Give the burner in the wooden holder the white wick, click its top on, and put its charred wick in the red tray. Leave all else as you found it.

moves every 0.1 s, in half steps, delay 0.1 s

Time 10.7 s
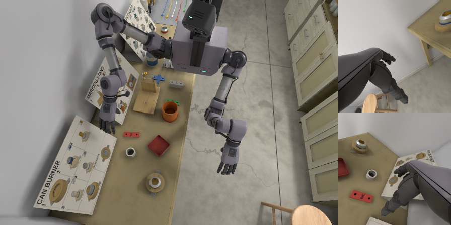C562 R434728358500600500480500402096t515488623i526605624m505606625r484606622l460602603e426644456 L572745311500600500520500598096t515512623i526395624m505394625r484394622l460398603e573757385

hold
R500496500 L500496500
R500486500e500486500 L500486500e500486500
R500472500e498472500 L500472500e500472500
R500460500e500460500 L500460498e500460500
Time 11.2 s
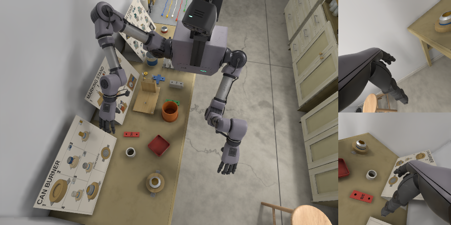C562 R434726358500600500480500402096t515488623i526605624m505606625r484606622l460602603e426642456 L573743311500600500520500598096t515512623i526395624m505394625r484394622l460398603e573756384

R500452500e504452500 L500452500e500454496
R500448500e506448500 L500448500e498450496
R500448498e504450500 L500448500e500452496
R500454500e502454500 L500454500e500454498
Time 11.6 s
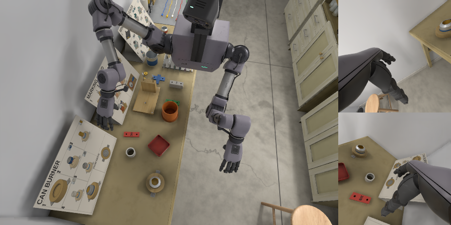C562 R434716358500600500480500402096t515488623i526605624m505606625r484606622l460602603e427633456 L572732311500600500520500598096t515512623i526395624m505394625r484394622l460398603e573747384

R500454500e500456500 L500456500e500456500
R500458500e500458500 L500458500e500458500
R500460500e498460500 L500460500e500460502
R500458500e500458500 L500458500e500458500
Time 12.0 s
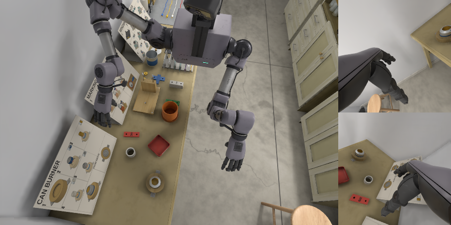C562 R434706358500600500480500402096t515488623i526605624m505606625r484606622l460602603e427623456 L572723311500600500520500598096t515512623i526395624m505394625r484394622l460398603e573738384

R500458500e500456500 L500458500e500458502
R500458500e500458500 L500458500e500458500
R500460500e498460500 L500462500e500460502
R500458500e500458500 L500458500e500458500
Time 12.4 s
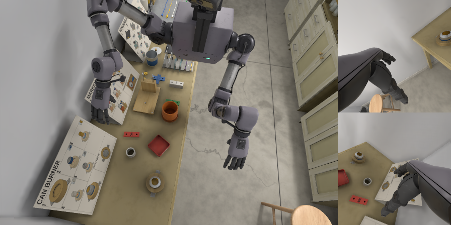C562 R434697358500600500480500402096t515488623i526605624m505606625r484606622l460602603e427615456 L572714311500600500520500598096t515512623i526395624m505394625r484394622l460398603e573729384

R500462500e498460500 L500462500e500460502
R500470500e492468498 L500468500e502464506
R500482500e492480498 L500482500e502478506
hold
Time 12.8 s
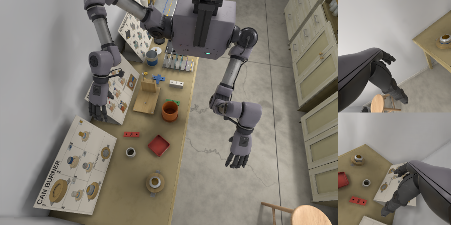C562 R434690358500600500480500402096t515488623i526605624m505606625r484606622l460602603e427607456 L572707311500600500520500598096t515512623i526395624m505394625r484394622l460398603e573721384

hold
hold
L500498500
R500500500
B500501497
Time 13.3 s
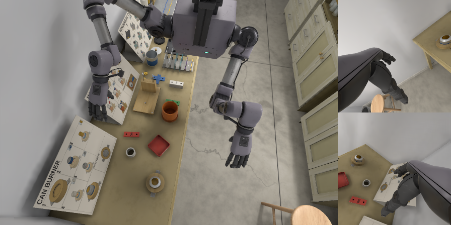C562 R434690358500600500480500402096t515488623i526605624m505606625r484606622l460602603e426606456 L572707311500600500520500598096t515512623i526395624m505394625r484394622l460398603e573720385

B500503491
B500507482
B501511472
B501514462
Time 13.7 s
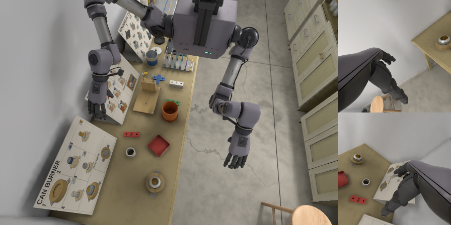C562 R432690360500600500478500403096t515488623i526605624m505606625r484606622l460602603e427606459 L570707310500600500523500597096t515512623i526395624m505394625r484394622l460398603e573720384

B502517453
B502520446
B503523438
B503525432
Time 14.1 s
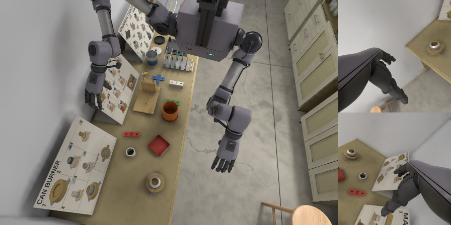C562 R426690374500600500465500406096t515488623i526605624m505606625r484606622l460602603e434606472 L556707306500600500535500594096t515512623i526395624m505394625r484394622l460398603e568720379

B503527426
B503529421
B504530418
B504530417
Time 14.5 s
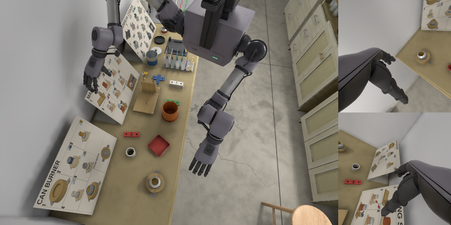C562 R421690398500600500446500416096t515488623i526605624m505606625r484606622l460602603e448606492 L533707304500600500554500584096t515512623i526395624m505394625r484394622l460398603e560720373

B504530416
B504531414
B504531415
B503530420
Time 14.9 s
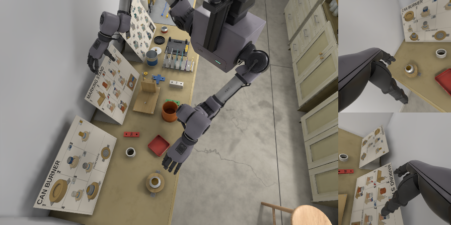C562 R420690426500600500427500431096t515488623i526605624m505606625r484606622l460602603e470606511 L507707308500600500573500569096t515512623i526395624m505394625r484394622l460398603e549720367

B503529421
R500500500 B503527427
B503524433
B503523438
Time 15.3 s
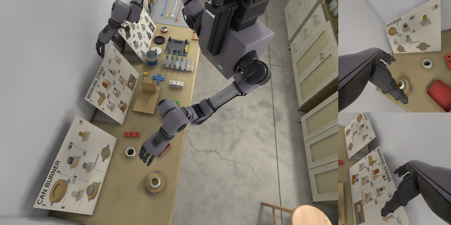C562 R426690451500600500414500449096t515488623i526605624m505606625r484606622l460602603e494606523 L484707316500600500586500551096t515512623i526395624m505394625r484394622l460398603e539720365

B502520446
B502517453
B501514462
B501511471
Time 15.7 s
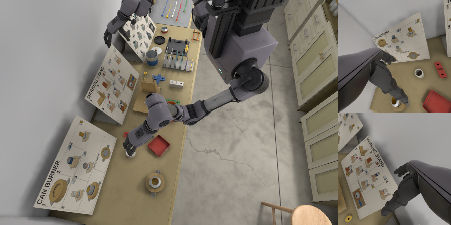C562 R433690468500600500407500464096t515488623i526605624m505606625r484606622l460602603e512606528 L469707326500600500593500536096t515512623i526395624m505394625r484394622l460398603e531720365

B500507481
B500503490
hold
hold
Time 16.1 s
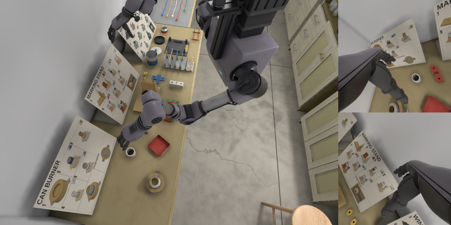C562 R437690474500600500405500470096t515488623i526605624m505606625r484606622l460602603e519606529 L463707330500600500595500530096t515512623i526395624m505394625r484394622l460398603e528720365

hold
hold
Lr501513501l501503502
Lr503539494l505524506
Lr505560468l511555493
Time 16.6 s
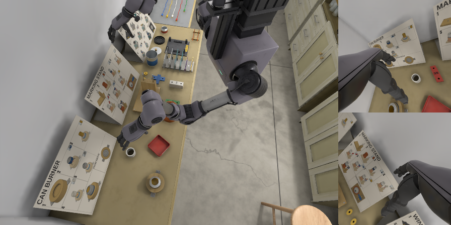C562 R437690474500600500405500470096t515488623i526605624m505606625r484606622l460602603e519606529 L463707330500600500595500530096t515512623i526395624m505394625r484397622l460399604e528720365

Lr503548451l511558464
Lr501521455l506533452
Ll501507468
Lr500500492l500500490
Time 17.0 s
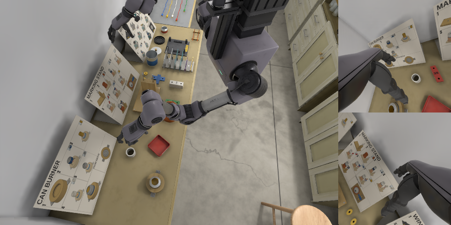C562 R437690474500600500405500470096t515488623i526605624m505606625r484606622l460602603e519606529 L463707330500600500595500530096t515512623i526395624m505394625r489460574l473464572e528720365

Lt500499500i500501500m500501500l500500497
L512514486502492504500t500496501i500503501m500504500
L529534465506480508500t500497501i500502501m500503500l500499498
L539546453510470512500i500502501m500502500
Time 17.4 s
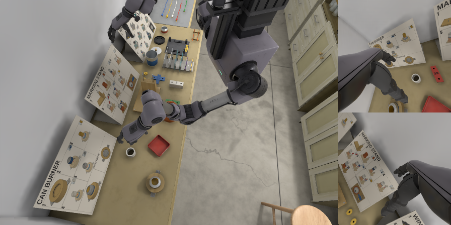C562 R437690474500600500405500470096t515488623i526605624m505606625r484606622l460602603e519606529 L464708329499600501595501532096t515510623i526396625m505395625r489460567l473463560e529721365

L539544453512468514500m500501500
L537542455512466514500
L535540457512466514500
L533538461512466514500
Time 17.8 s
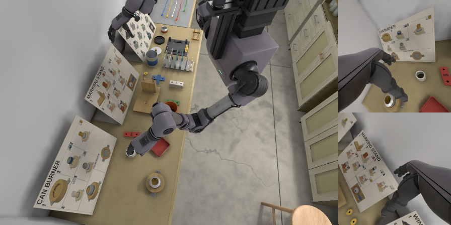C562 R437690474500600500405500470096t515488623i526605624m505606625r484606622l460602603e519606529 L471717320489599507585506552096t515509624i526398626m505397625r489460567l473462560e542731357

L533538463510466514500
L531536465510466516500
L531534465510466516500
L531534465512466514500
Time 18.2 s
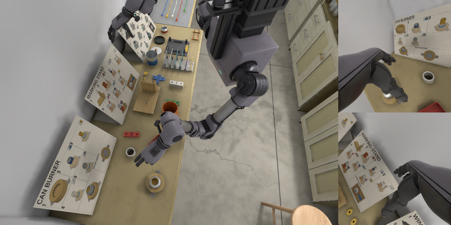C562 R437690474500600500405500470096t515488623i526605624m505606625r484606622l460602603e519606529 L478725312476596510569509572096t515509624i526398626m505398625r489460567l473462560e557738351

L531536465512466514500
L531536465512466514500
L531536465510466514500
L531538463510466514500
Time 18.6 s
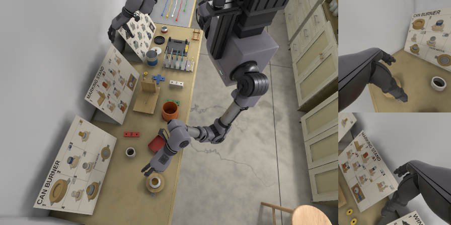C562 R437690474500600500405500470096t515488623i526605624m505606625r484606622l460602603e519606529 L483732305463592511548509587096t515509624i526398626m505398625r489460567l473462560e570742346

L533540463510466514500
L535542461512466514500
L537542459512466514500
L537544457510468514500
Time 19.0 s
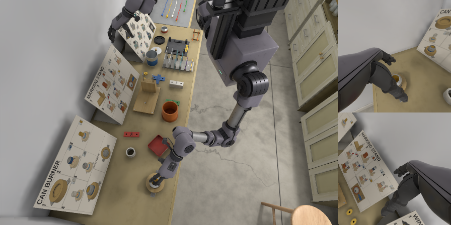C562 R437690474500600500405500470096t515488623i526605624m505606625r484606622l460602603e519606529 L490740296452587507524505597096t515509624i526398626m505398625r489460567l473462560e584744342

L537546455508470514500
L527534467506480510500
L512514484
hold
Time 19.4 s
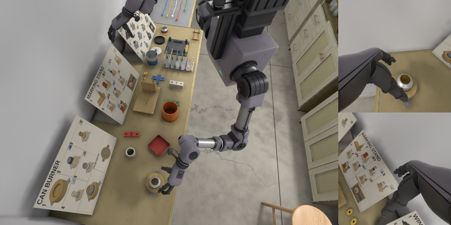C562 R437690474500600500405500470096t515488623i526605624m505606625r484606622l460602603e519606529 L497748288443582502504500600096t515509624i526398626m505398625r489460567l473462560e597742337

hold
L488518502t500499500i500499499m500501500
L474538503500498498500t500495500i500502500m500504500
L468548503t500492500i499505500m500508500
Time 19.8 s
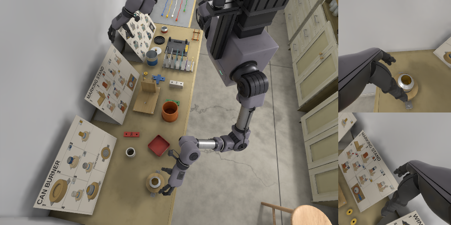C562 R437690474500600500405500470096t515488623i526605624m505606625r484606622l460602603e519606529 L496750287443582502503500600095t515508624i526398626m505398625r489460567l473462560e596742338

L468548501t500491500i499508500m500510500
L474544501t500495500i499510500m500505500
L478536503t500496500i500504500m500505500
L484528502i500499500m500501500
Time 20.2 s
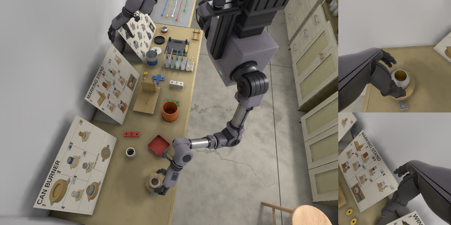C562 R437690474500600500405500470096t515488623i526605624m505606625r484606622l460602603e519606529 L490760288443582502503500600076t515499624i525407626m505408625r489460567l473462560e589745345

L490520500t500490500i500503500m500505500r500500498l500500499
L494508500t500499500i500501500m500501500r500500499l500501500
Lt500498500i500501500m500502500l500501500
Lt500504500i500501500m500499500r500500501l500500501
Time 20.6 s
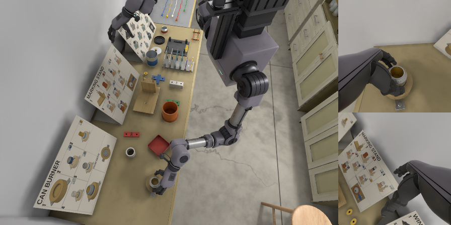C562 R437690474500600500405500470096t515488623i526605624m505606625r484606622l460602603e519606529 L487764288443582502503500600067t515492624i524410626m505411625r489460565l473463559e587745347

L500500500i500501500l500499500
Lt500499500m500502500
Lt500494500i500503500m500506500
Lt500490500i499507500m500509500
Lt500489500i499510500m500510500
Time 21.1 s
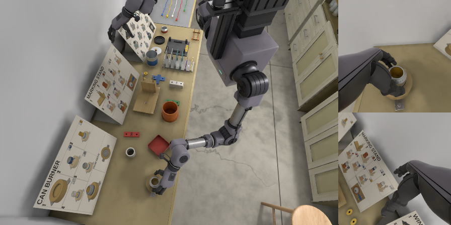C562 R437690474500600500405500470096t515488623i526605624m505606625r484606622l460602603e519606529 L487764288443582501503500600066t515493624i524411626m505413625r489460566l473462559e587745347

Lt500489500i499510500m500510500
Lt500502500i499510500m500499500
Lt501484498i500507499m500508498r500500499l500500499
Lt503464491i499515497m500517495r500500497l500500497
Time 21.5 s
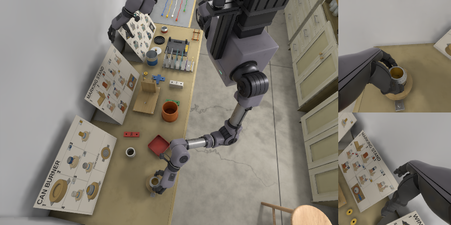C562 R437690474500600500405500470096t515488623i526605624m505606625r484606622l460602603e519606529 L487764288443582501503500600054t515488625i523420626m505418626r489460566l473462559e587745347

Lt505450482i498522495m500524492
Lt505453483i498523495m500524492r500500497l500500498
Lt505451481i498526494m500527491r500500497l500500498
L500498500502500500500r500500497l500500498
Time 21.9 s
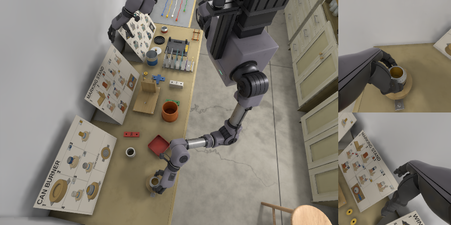C562 R437690474500600500405500470096t515488623i526605624m505606625r484606622l460602603e519606529 L487764288443582501503500600051t515485624i524420625m505419625r489460562l473462556e587745347

L500496500506500502500r500500497l500500498
L500494500506500502500
L500494500506500502500r500499497l500499498
L500496500506500500500
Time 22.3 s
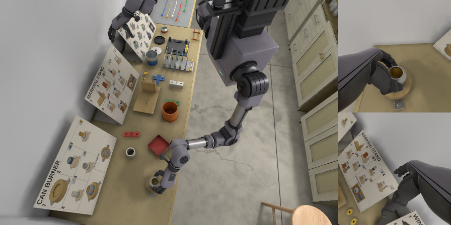C562 R437690474500600500405500470096t515488623i526605624m505606625r484606622l460602603e519606529 L487763288443582504503497600050t514485625i523420625m505419625r489460559l473462554e587745346

L498496500506500500500
Lt507452481r500499499l500499498
L498496502504500500500
L498496502504500500500
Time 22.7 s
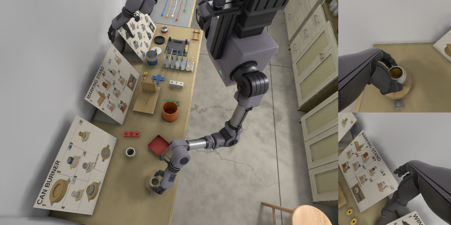C562 R437690474500600500405500470096t515488623i526605624m505606625r484606622l460602603e519606529 L487763288443582507502494600050t514485624i524420625m505419625r488458557l472461552e587745344

L498494502504500502500r500499499l500499500
L500492502498500500500
L500490500492500498500
L500484502488500498500
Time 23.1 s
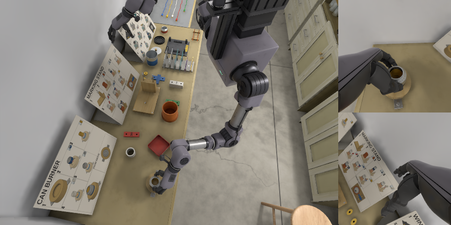C562 R437690474500600500405500470096t515488623i526605624m505606625r484606622l460602603e519606529 L487761288443582507502493600050t515485624i523420625m505419625r488457556l472460551e587744343

L502478500488500500500
L502474500492500500500
L500478500
L498486500
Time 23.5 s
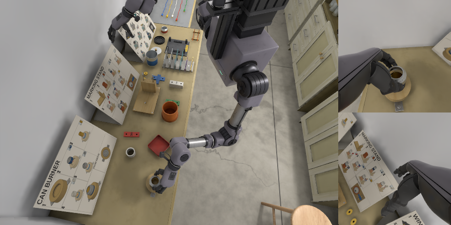C562 R437690474500600500405500470096t515488623i526605624m505606625r484606622l460602603e519606529 L487757288443582501502500600050t515485624i524420625m505419625r488457556l472460551e586745345

L500494500
hold
L500500500
hold
hold
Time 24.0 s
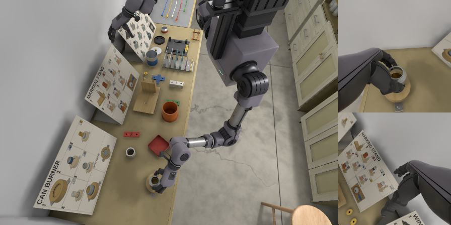C562 R437690474500600500405500470096t515488623i526605624m505606625r484606622l460602603e519606529 L487756288443582501502500600050t515485624i524420625m505419625r488457556l472460551e586745345

hold
L498500500
hold
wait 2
L480484488
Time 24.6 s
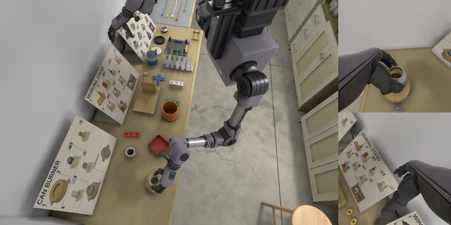C562 R437690474500600500405500470096t515488623i526605624m505606625r484606622l460602603e519606529 L487756288443582501502500600050t515485624i524420625m505419625r488457556l472460551e585745345

L459470473500500498500
L435482456500500496500
L423512448500500494500
L415528446
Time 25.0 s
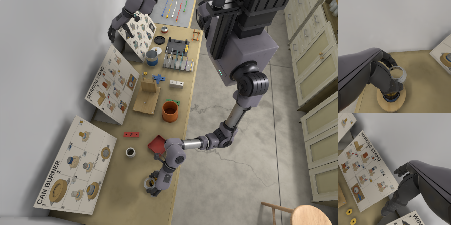C562 R437690474500600500405500470096t515488623i526605624m505606625r484606622l460602603e519606529 L480752283444583502502500600050t515485624i524420625m505419625r488457556l472460551e576742342

L413532444498500496500
L423548450498500496500
L435564458500500496500
L461564475500500496500
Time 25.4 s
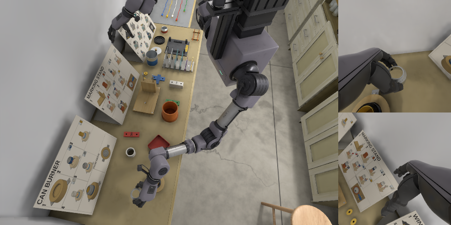C562 R437690474500600500405500470096t515488623i526605624m505606625r484606622l460602603e519606529 L462759272447585502503500600050t515485624i523420625m505419625r488457556l472460551e557734338

L480558488
L494542498
L500530500
L500512500
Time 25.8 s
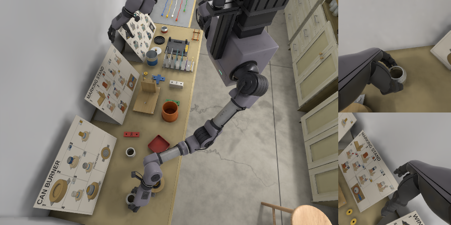C562 R437690474500600500405500470096t515488623i526605624m505606625r484606622l460602603e519606529 L457771268449586502503499600050t515485624i523420625m505419625r488457556l472460551e550730338

hold
hold
Lt505462489i498520497m500521495
Lt502486498i499507499m500507499
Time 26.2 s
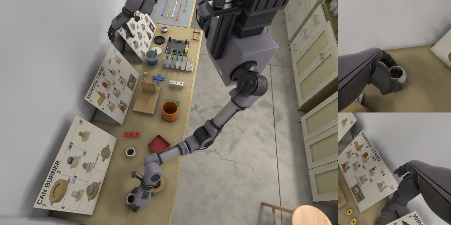C562 R437690474500600500405500470096t515488623i526605624m505606625r484606622l460602603e519606529 L457772268449586502503500600050t515485624i523420625m505419625r488457556l472460551e550731338

Lt499500500i500499500m500500501
Lt499500500m500499500
Lt499499500i500499500
Lt500499500i500499500m500498500
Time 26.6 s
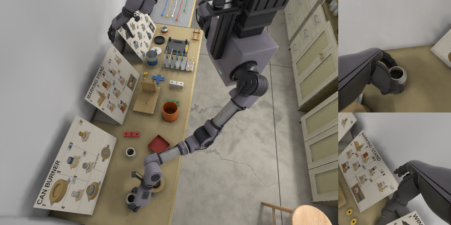C562 R437690474500600500405500470096t515488623i526605624m505606625r484606622l460602603e519606529 L457772268449586502503500600055t515489625i524419625m505419625r488457556l472460551e550731338

Lt500501499i500497500m500496500
Lt500504499i501494500m500491500r500501503l500501502
Lt500509499i501491500m500487500r500501505l500501504
Lt500509500i501490500m500483500r500501505l500501504
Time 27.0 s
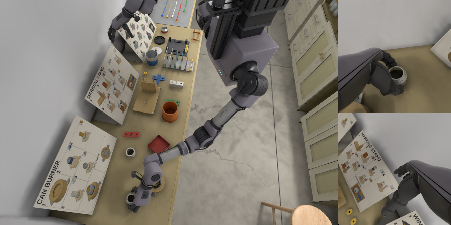C562 R437690474500600500405500470096t515488623i526605624m505606625r484606622l460602603e519606529 L457772268449586502503500600063t515491624i524414625m505414625r488458557l472460552e550731339

Li501493500m500484500r500501505l500501504
Li500497500m500488500r500501505l500501504
L500500500t500500501i500501500r500501504l500501503
L500482500i500502500m500498500l500501502
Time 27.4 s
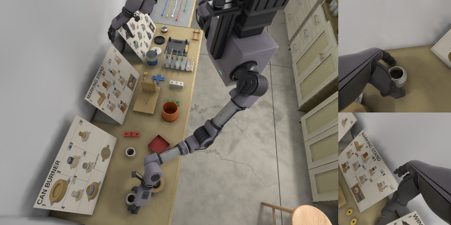C562 R437690474500600500405500470096t515488623i526605624m505606625r484606622l460602603e519606529 L457772268449586502503500600083t515499624i525405626m505397625r489459564l473462558e550731339

L504458500502498502500i500502500m500501500
L518438506502498506500i500502500m500506501
L540432519504496510500m500508501
L565448534504494514500m500508500
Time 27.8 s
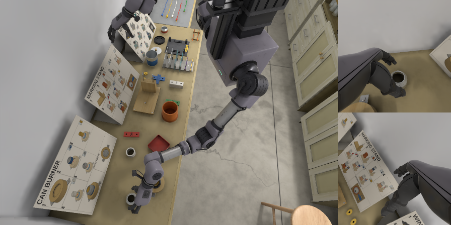C562 R437690474500600500405500470096t515488623i526605624m505606625r484606622l460602603e519606529 L459763269446584502502499600080t515498625i525408625m505399625r489460566l473462559e553732338

L583468540506492516500m500506500
L593482546508492518500
L593484546508492518500m500503500
L593486546506492518500
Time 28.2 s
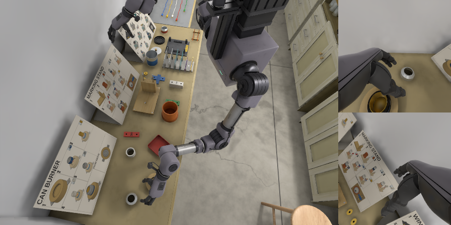C562 R437690474500600500405500470096t515488623i526605624m505606625r484606622l460602603e519606529 L476756278437577501496495600076t515498625i525408625m505407625r489460566l473462559e572740339

L589490546506492516500m500501500
L579500540506494512500
L565508534504496510500
L538508519
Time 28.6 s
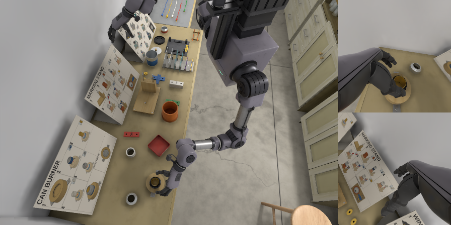C562 R437690474500600500405500470096t515488623i526605624m505606625r484606622l460602603e519606529 L493754286429571500491491599075t515498625i525408625m505408625r489460566l473462559e595744341

hold
L500500500
hold
hold
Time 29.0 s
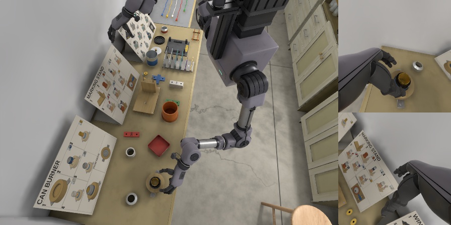C562 R437690474500600500405500470096t515488623i526605624m505606625r484606622l460602603e519606529 L496755288428569500491491599075t515498625i525408625m505408625r489460566l473462559e602743342

hold
Li500499500m500501500
Lt500503500i500496501m500514497
Lt501508499i501491500m500535482
Lt501511499i501490499m500541463
Lt500510498i501492498m500529456
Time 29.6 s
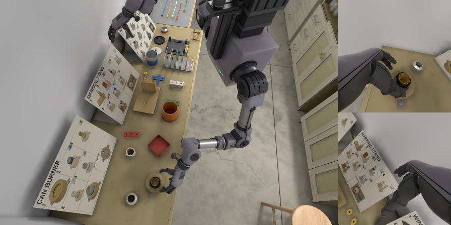C562 R437690474500600500405500470096t515488623i526605624m505606625r484606622l460602603e519606529 L496755288428570500491491599072t515502625i525403626m505427619r489460566l473462559e602743342

hold
Li500498500
Lm500501496
Lt500501500
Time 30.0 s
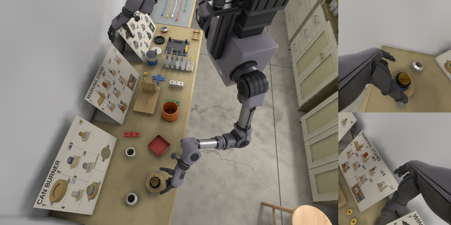C562 R437690474500600500405500470096t515488623i526605624m505606625r484606622l460602603e519606529 L496755288428570500491491599071t515511623i526395624m505456576r489460566l473462559e602743342

hold
hold
hold
hold
